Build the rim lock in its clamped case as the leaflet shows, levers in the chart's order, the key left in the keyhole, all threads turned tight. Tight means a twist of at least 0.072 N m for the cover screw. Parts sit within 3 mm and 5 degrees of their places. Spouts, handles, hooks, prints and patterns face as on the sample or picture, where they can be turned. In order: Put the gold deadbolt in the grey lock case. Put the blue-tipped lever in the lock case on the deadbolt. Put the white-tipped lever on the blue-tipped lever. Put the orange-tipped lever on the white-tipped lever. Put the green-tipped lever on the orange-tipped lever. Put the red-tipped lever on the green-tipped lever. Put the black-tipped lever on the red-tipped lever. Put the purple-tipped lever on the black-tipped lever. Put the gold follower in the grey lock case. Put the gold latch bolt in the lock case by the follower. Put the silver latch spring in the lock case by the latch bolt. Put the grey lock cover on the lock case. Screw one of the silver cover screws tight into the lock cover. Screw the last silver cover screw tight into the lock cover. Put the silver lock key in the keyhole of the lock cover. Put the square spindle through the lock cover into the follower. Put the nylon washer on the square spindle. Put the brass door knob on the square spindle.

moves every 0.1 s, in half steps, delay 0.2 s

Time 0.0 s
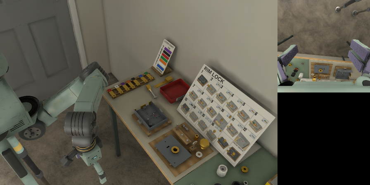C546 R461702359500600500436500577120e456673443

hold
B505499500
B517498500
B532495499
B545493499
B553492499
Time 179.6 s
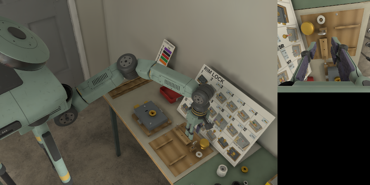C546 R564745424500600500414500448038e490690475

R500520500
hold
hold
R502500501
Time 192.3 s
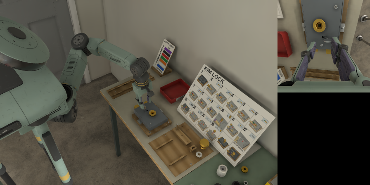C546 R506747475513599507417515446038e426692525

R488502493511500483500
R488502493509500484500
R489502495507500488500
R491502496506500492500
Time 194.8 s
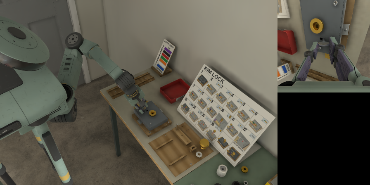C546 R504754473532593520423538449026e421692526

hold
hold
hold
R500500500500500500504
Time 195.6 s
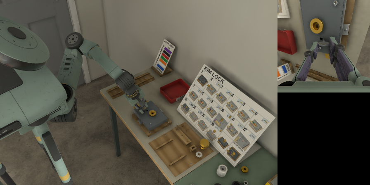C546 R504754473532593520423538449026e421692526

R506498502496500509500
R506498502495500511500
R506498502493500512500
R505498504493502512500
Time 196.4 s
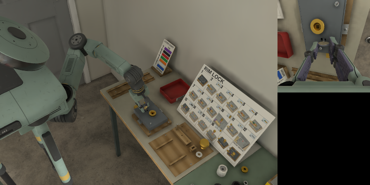C546 R506753475517598510418520447026e426693526

R506498502493500512500
R507498503493500512500
R507500503493500512500
R507500505495500513500
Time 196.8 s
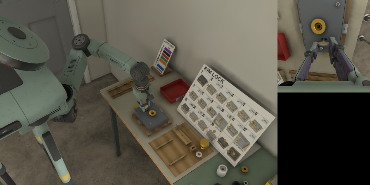C546 R508753476508600505416509446026e429694525

R505500504495500511500
R506500502493500510500
R506500502494500508500
R504500502498500506500
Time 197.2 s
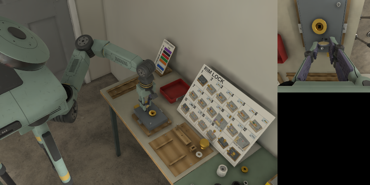C546 R509753476499600500416499446026e434695525

hold
hold
hold
hold
R499502502
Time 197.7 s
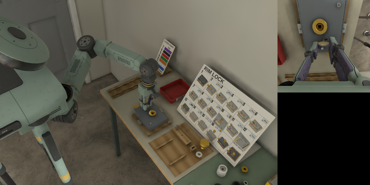C546 R510753477496600499416496446026e435695524

R499504502498498499500
R500506500
R500504500500500500500
R500500500500500500500
hold
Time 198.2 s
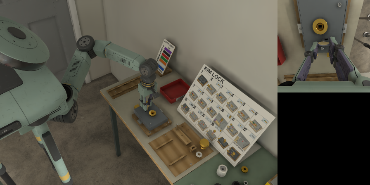C546 R510753477497600498416496445026e434696525

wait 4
R500500500500500500510
R500500500500500500504
hold
hold
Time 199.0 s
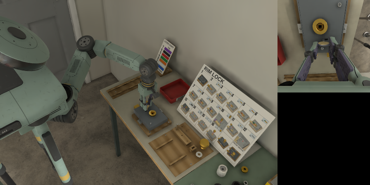C546 R510753477497600498416496445030e434696525

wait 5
R498500499
hold
R499500497
hold
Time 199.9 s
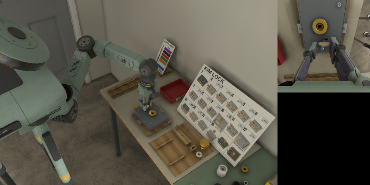C546 R509753477497600498416496445030e434696525

hold
hold
hold
R498500499500502500508
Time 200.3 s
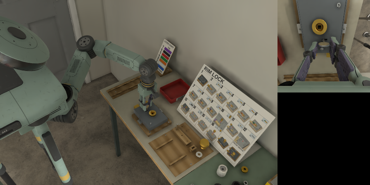C546 R509753476497600498416496445030e434696525

hold
hold
hold
hold
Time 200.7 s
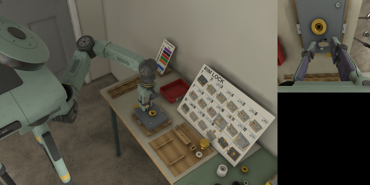C546 R509753476497600498416496446038e434696525

R502494501
R502488501
R500480500
R500474500
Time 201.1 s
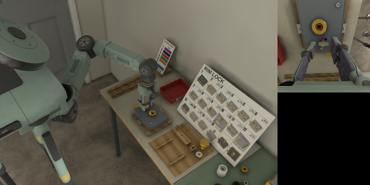C546 R509752476497600498416496446038e434696525

R502478501
R502484501
hold
hold
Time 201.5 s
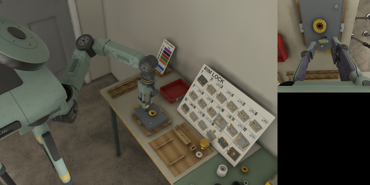C546 R510747476497600498416496446038e434693524

hold
R500492500
R503484497500500500480
R515480489
R531484478
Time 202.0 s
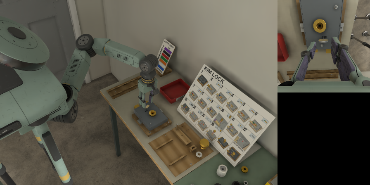C546 R510746476497600498416496446038e434693524

R547494466501498498500
R560504456
R575508447501500498500
R583510442501500498500
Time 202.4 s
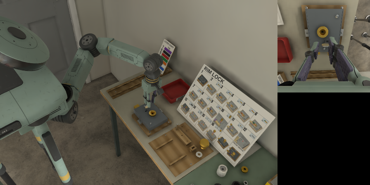C546 R518743471497600498416497445018e445691519

R583512442502500496500
R578512444502500496500
R568510453
R558510461502498496500
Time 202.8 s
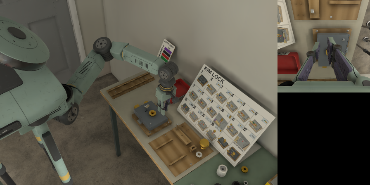C546 R535746458498600499416498445018e464691509

R540518473
R525524482
R511522494
R503514499
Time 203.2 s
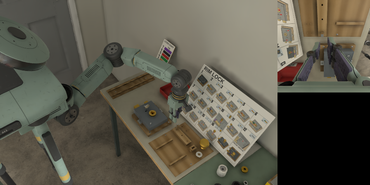C546 R546749451499600500417499445018e473693502

R500508500
hold
hold
hold
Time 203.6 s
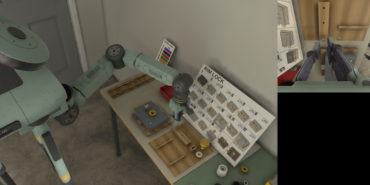C546 R547752450500600500417500445018e473694502

R500508500
R500516500
R500526500
R500530500
R500524500500498500500
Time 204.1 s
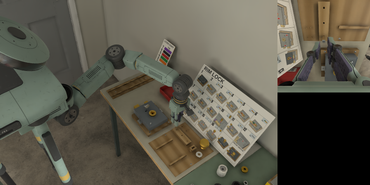C546 R547754450500600500417500445018e474696503

R500516500
hold
hold
R500500500500500500482
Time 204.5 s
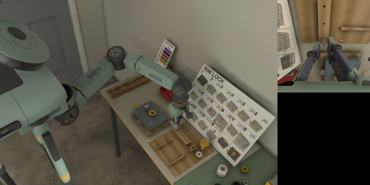C546 R547759450500600500417500444018e474698503

hold
hold
hold
hold
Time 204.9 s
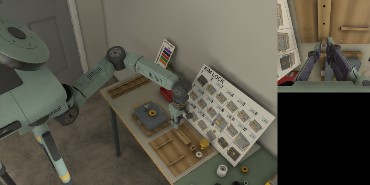C546 R547759450500600500417500444008e474698503

hold
hold
hold
hold
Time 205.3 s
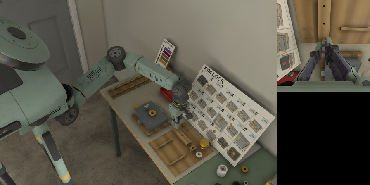C546 R547759450500600500417500444007e474698503

hold
R500490500
R500478500
R500460500
